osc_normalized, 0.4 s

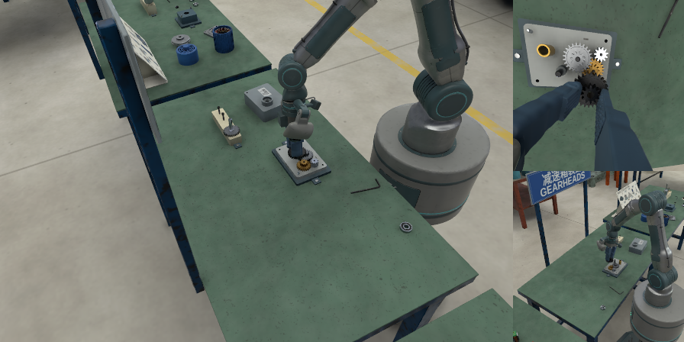R 387 -232 923, 8 14 -99, 51 85 16, 26. Base. Camera 1029 326 1717, -46 -53 -72, -71 70 -6

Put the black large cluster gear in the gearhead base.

[-0.168, -0.203, -0.049, 0.005, 0.005, 0.054, 0.62, 0.000, 0.000, 0.000]
